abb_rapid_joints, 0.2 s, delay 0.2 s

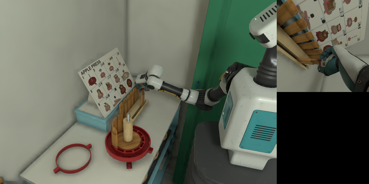R joints 12 35 99 2 -76 4, 487 -519 1011, -9 -49 -87, 98 -18 0, 26, tips 15 26 124, 24 67 126, 6 67 125, -10 41 66, -21 39 60. Torso joints 453. Base. Camera 261 615 1727, 18 -82 -55, -97 -24 3
MoveAbsJ [11.6,35.1,98.8,2.3,-76.3,3.9], vmax, fine, tool0;
g_MoveTo 26.3;
Set_thumb [14.9,26.1,124.5];
Set_index [23.9,67.4,125.5];
Set_middle [6.1,67.4,125.2];
Set_ring [-9.8,40.6,65.5];
Set_little [-21.4,38.9,59.8];
Set_torso [452.5];
Set_base [0.0,0.0,0.0];

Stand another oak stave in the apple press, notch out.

MoveAbsJ [10.6,33.7,96.3,0.8,-72.9,4.2], vmax, fine, tool0;
g_MoveTo 26.2;
Set_thumb [14.9,26.2,124.5];
Set_middle [6.1,67.3,125.1];
Set_ring [-9.8,40.6,65.6];
Set_little [-20.9,38.4,59.6];
Set_base [0.1,0.1,0.0];
